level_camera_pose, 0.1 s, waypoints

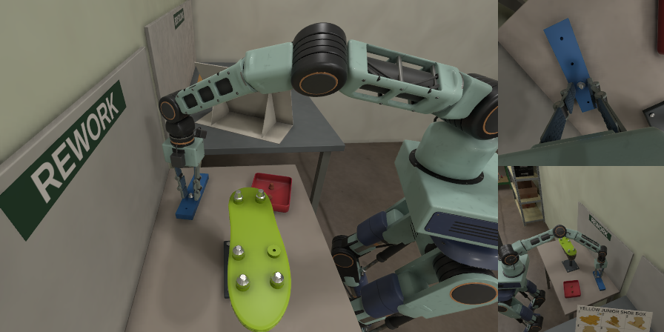R -169 533 600, 0 100 0, 98 0 -22, 30. Base. Camera 576, 1 58 81, 100 -2 0
R458633400500600500598500478030 B500500500

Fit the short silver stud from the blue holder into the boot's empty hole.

R458633400500600500598500478013
